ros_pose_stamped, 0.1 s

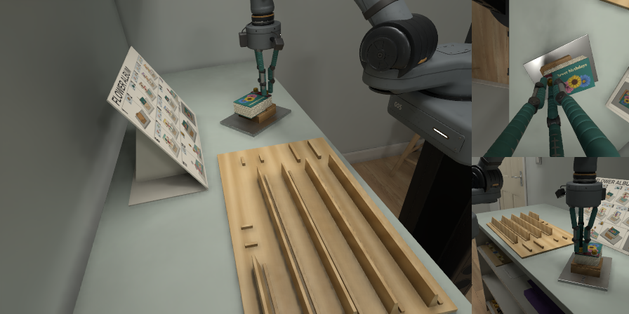R 393 -340 97, 0 0 -100, 58 82 0, 14. Camera 606 514 461, -9 -81 -58, -98 17 -9
pose: {position: {x: 0.3929, y: -0.3403, z: 0.0967}, orientation: {x: -0.302, y: -0.953, z: 0.001, w: 0.002}}
gripper: {position: 0.0141}

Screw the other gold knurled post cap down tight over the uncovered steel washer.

pose: {position: {x: 0.3928, y: -0.3403, z: 0.0973}, orientation: {x: -0.521, y: -0.854, z: 0.000, w: 0.000}}
gripper: {position: 0.0000}
